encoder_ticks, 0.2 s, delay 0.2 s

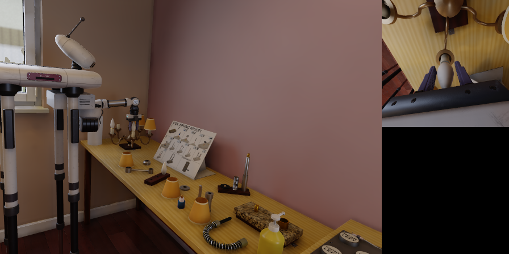R joints -82 96 82 93 84 96 80, 687 308 201, 2 2 -100, 100 -4 2, 45. Torso joints 667. Base. Camera -237 -1476 637, 64 75 -19, 77 -63 9
1120,3146,2984,3110,3007,3145,2956,45,667,0,0,2048

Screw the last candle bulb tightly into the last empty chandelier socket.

1121,3158,2972,3105,2995,3155,2959,45,667,0,0,2048
